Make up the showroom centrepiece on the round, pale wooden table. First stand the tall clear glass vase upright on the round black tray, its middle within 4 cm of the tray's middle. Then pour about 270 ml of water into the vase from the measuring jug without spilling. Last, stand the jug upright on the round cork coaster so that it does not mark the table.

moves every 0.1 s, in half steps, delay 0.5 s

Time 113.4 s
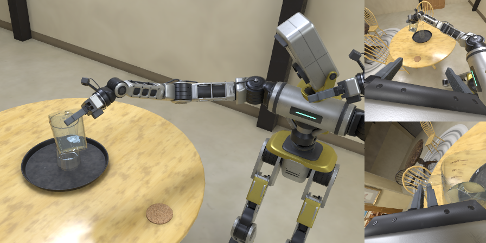C534 R416695524430535438468562572009e512698596 L608644506421555528550533580110e684674469

R507508485509502504500
R513516474515500507500
R519522465521500510500
R523530455528500513500
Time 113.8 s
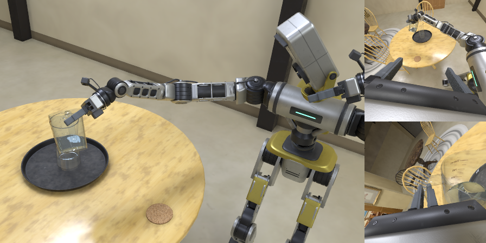C534 R416695524430535438468562572009e512698596 L608644506421555528550533580110e684674469

R524536450534500516500
R526540448534500516500
R528544450534500515500
R537544452532504512500
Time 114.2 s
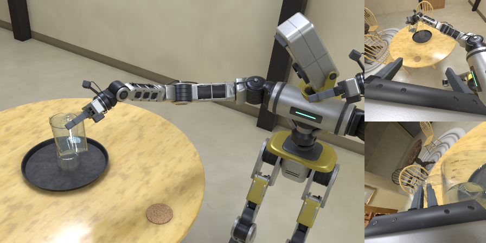C534 R418698520428537441466555576009e512699595 L608644506421555528550533580110e684674469

R549544454530508512500
R563544457526514511500
R573544459524518511500
R583542461521520508500
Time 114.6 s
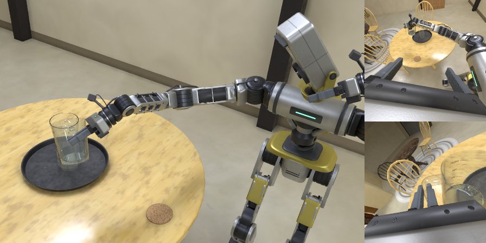C534 R422705511424541450462535586009e513701589 L608644506421555528550533580110e684674469

R589542462519522506500
R590542464515524505500
R594542467512526502500
R597540473506528501500
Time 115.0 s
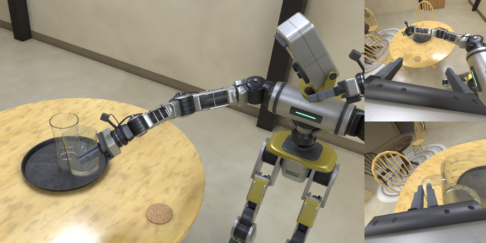C534 R432715501418544464466512593009e515704581 L608644506421555528550533580110e684674469

R598538478504528501500
R597542480502528500500
R593548481502530500500
R586556484502528500500
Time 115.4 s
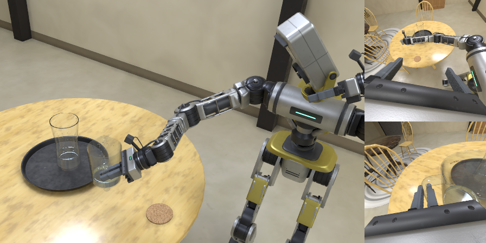C534 R453725492411544486484498599009e519709571 L608644506421555528550533580110e684674469

R576560486502524498500
R557558490502520498500
R540550493504514501500
R523538498504508501500
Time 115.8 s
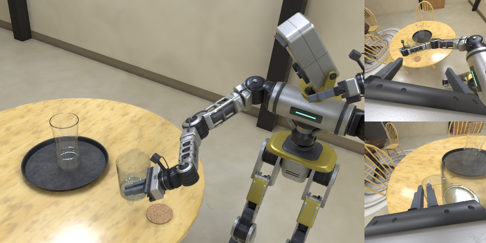C534 R474734487410544506505497600009e528714557 L608644506421555528550533580110e684674469

R510526500
R502514500
hold
R500500500502500498500
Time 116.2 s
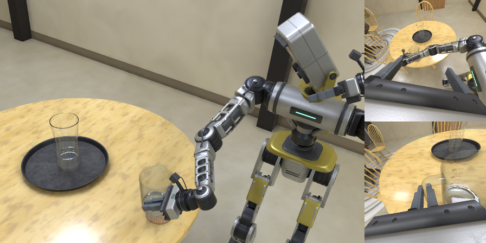C534 R487745484412544520520497598009e540718545 L608644506421555528550533580110e684674469

hold
hold
hold
R500498500500500500529
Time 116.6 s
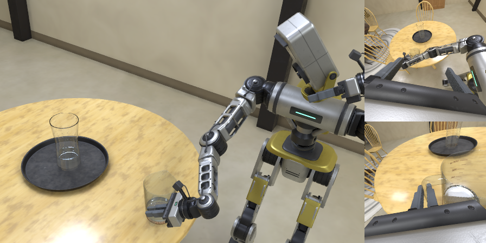C534 R490752484413544523524496597009e545720543 L608644506421555528550533580110e684674469

hold
hold
hold
R504500499
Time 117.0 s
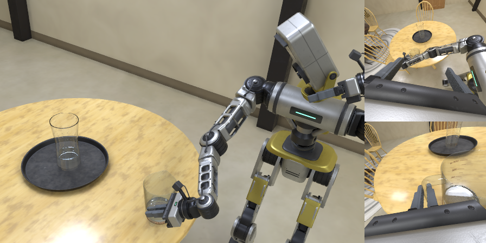C534 R490752484413544523524496597009e545720542 L608644506421555528550533580110e684674469

R509496498
R517492495
R525488495
R536482491
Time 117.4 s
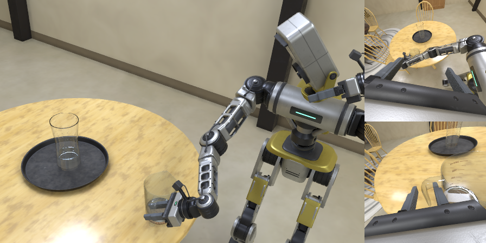C534 R490752484413544523524496597038e545720542 L608644506421555528550533580110e684674469

R547474486
R553464477498500498517
R551456469495500493500
R542454463494498491540
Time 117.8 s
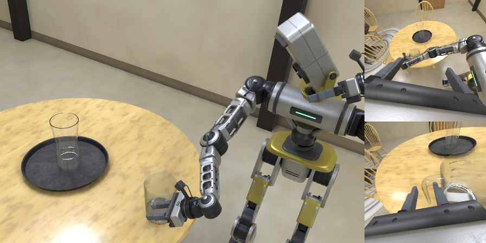C534 R492750483413544523524496597038e545720542 L608644506421555528550533580110e684674469

R531456463494498491540
R520464469493500493516
R510472478495500493500
R505484487497498495500
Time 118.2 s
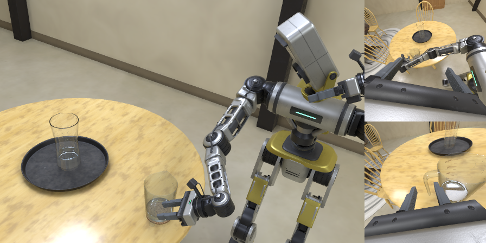C534 R502744479414545523524496597055e548718540 L608644506421555528550533580110e684674469

hold
R498500498500500500500
R498502500
R500500500
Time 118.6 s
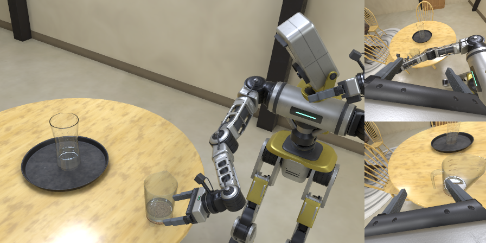C534 R508736472417552520523499597099e553712534 L608644506421555528550533580110e684674469

hold
hold
hold
hold
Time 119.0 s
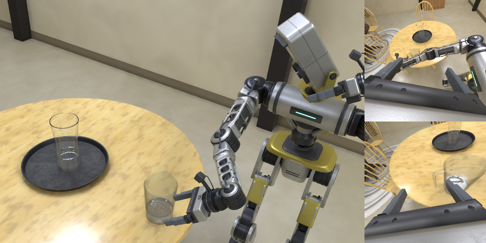C534 R508734471417553519522500597099e554709533 L608644506421555528550533580110e684674469

hold
hold
hold
hold
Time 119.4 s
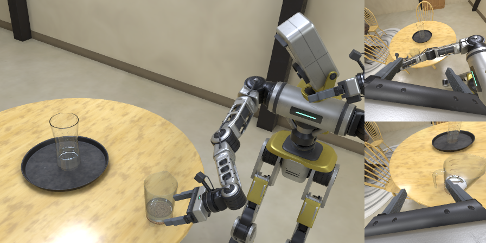C534 R508734471417553519522500597099e554709533 L608644506421555528550533580110e684674469

hold
hold
hold
hold
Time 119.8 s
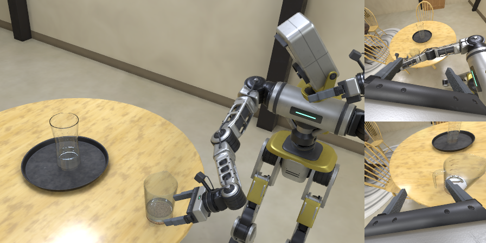C534 R508734471417553519522500597099e554709533 L608644506421555528550533580110e684674469

hold
hold
hold
hold
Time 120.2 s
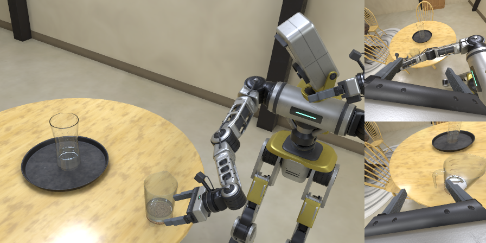C534 R508734471417553519522500597099e554709533 L608644506421555528550533580110e684674469

hold
hold
hold
hold
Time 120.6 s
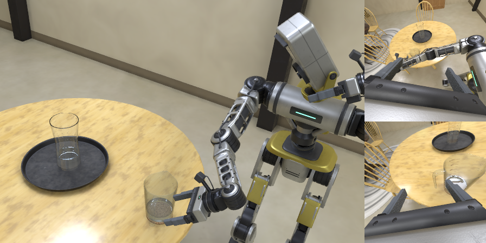C534 R508734471417553519522500597099e554709533 L608644506421555528550533580110e684674469

done
